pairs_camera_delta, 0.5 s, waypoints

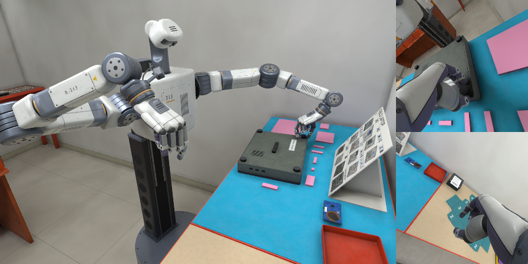R -62 50 605, 5 91 41, 86 17 -49, 15, tips 15 25 125, 15 68 125, 6 43 74, -10 41 66, -22 39 60. L 530 17 1255, 5 91 41, 98 4 -20, 26, tips 14 -26 124, 24 -68 125, 6 -67 125, -10 -43 56, -22 -41 51. Base. Camera 628, -5 -91 -41

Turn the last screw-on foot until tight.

R: position x=+0 y=-1 z=+0 grip=-1 thumb thumb_x=+0 thumb_y=+1 thumb_z=+0 index index_x=+0 index_y=+0 index_z=+0 middle middle_x=+0 middle_y=+0 middle_z=+0 ring ring_x=+0 ring_y=+0 ring_z=+0 little little_x=+0 little_y=+0 little_z=+0 | L: position x=+1 y=+0 z=+1 rotation rx=-2.7 ry=-53.3 rz=-24.4 grip=+12 thumb thumb_x=+0 thumb_y=+5 thumb_z=+0 index index_x=-1 index_y=-4 index_z=+0 middle middle_x=+0 middle_y=-9 middle_z=+0 ring ring_x=+0 ring_y=+2 ring_z=+6 little little_x=+0 little_y=+2 little_z=+6 | base forward=+0 left=+0 turn_left=+0.0
